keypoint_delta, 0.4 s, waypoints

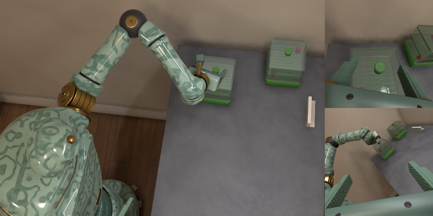R -162 1463 326, 40 25 88, 79 40 -47, 110. L 54 1604 872, 36 61 71, 90 -2 -44, 77. Base. Camera 1801, -7 91 41, 100 8 0

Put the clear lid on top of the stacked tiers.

R500500500 L451455482531499485472501515
